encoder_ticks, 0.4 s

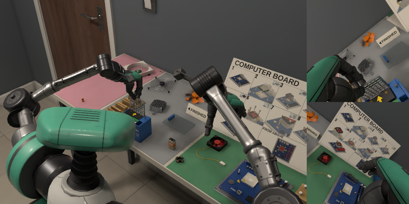R joints 141 43 -86 106 -89 93 -117, 501 -103 279, -1 0 -100, 100 0 -1, 96, tips 15 -12 123, 21 106 124, 4 106 125, -13 107 122, -28 104 102. L joints 104 77 -65 116 72 -81 42, 542 315 163, 8 2 -100, -99 -6 -8, 0, tips 15 -39 124, 24 -52 126, 6 -52 125, -10 -43 55, -22 -42 51. Torso joints 150. Base. Camera -165 -515 901, 57 59 -58, 70 -71 -3
3649,2532,1065,3251,1031,3110,718,96,15,-12,123,21,106,124,4,106,125,-13,107,122,-28,104,102,3226,2921,1304,3373,2863,1127,2523,0,15,-39,124,24,-52,126,6,-52,125,-10,-43,55,-22,-42,51,150,0,0,2048

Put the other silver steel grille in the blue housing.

3649,2532,1065,3251,1031,3110,717,96,15,-12,123,21,106,124,4,106,125,-13,107,122,-28,104,102,3218,2933,1304,3374,2869,1144,2523,0,17,-53,119,22,-45,123,5,-46,122,-10,-43,56,-22,-42,51,150,0,0,2048
